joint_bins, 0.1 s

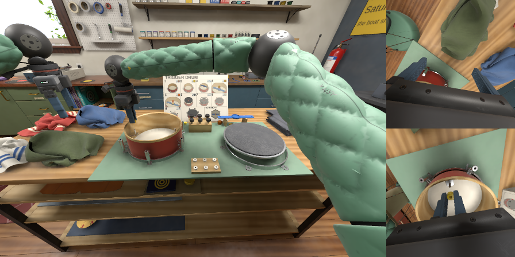R joints 114 1 -99 88 -66 83 -10, 661 286 143, 0 0 -100, 100 7 0, 16. L joints 117 77 -92 115 106 -109 -20, 601 495 220, 0 0 -100, 87 50 -1, 110. Torso joints 482. Base. Head 1 32. Camera 150 9 423, 84 1 -54, 2 -100 1

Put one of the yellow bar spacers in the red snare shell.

128 127 127 128 127 128 130 0 128 128 128 128 128 128 128 255 128 128 128 128 128 128
